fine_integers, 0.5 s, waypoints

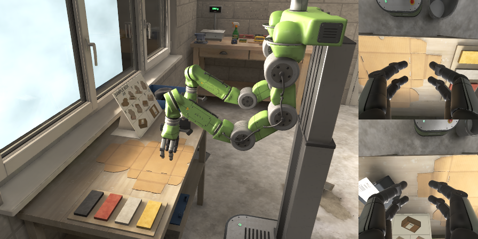R 492 -194 148, 10 0 -99, 0 100 0, 44, tips 18 -30 147, 18 30 147, -18 30 147, -18 -30 147. L 492 196 147, 10 0 -99, 0 100 0, 44, tips 18 30 147, 18 -30 147, -18 -30 147, -18 30 147. Base. Camera 190 1238 822, 22 -88 -43, -97 -24 0
49206,-19412,14823,43,30385,22,4386,1842,-3008,14684,1842,2978,14683,-1842,2977,14683,-1842,-2979,14683,49192,19584,14714,20,30411,-25,4399,1842,3004,14676,1842,-2995,14666,-1842,-2996,14666,-1842,2994,14666,0,0,0

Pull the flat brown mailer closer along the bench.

64319,-16961,7369,299,28536,-1102,4374,1842,-3022,14688,1842,3064,14675,-1842,3066,14675,-1842,-3068,14675,64418,26059,7144,-145,28538,1143,4376,1842,3028,14681,1842,-2971,14691,-1842,-2971,14691,-1842,2969,14691,2,9,0
